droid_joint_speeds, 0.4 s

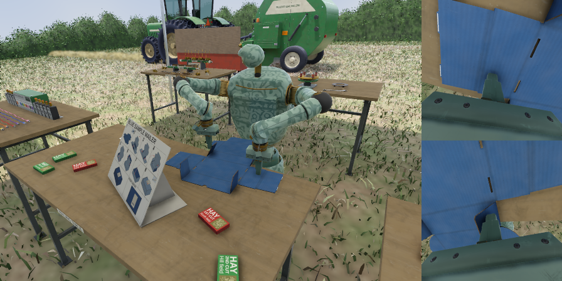R joints 124 29 -114 101 -98 79 41, 531 -103 55, 0 10 -100, 6 -99 -10, 0. L joints 120 33 -118 89 -102 83 32, 586 195 15, 0 0 -100, 7 -100 0, 0. Torso joints 173. Base. Camera 1502 523 623, -77 -49 -42, -52 85 -4

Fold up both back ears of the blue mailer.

[-0.09, -0.32, -0.08, -0.15, -0.12, 0.04, 0.17, 1.00, 0.00, 0.00, 0.00, 0.00, 0.00, 0.00, 0.00, 1.00, 0.000, 0.000, 0.000, 0.000]
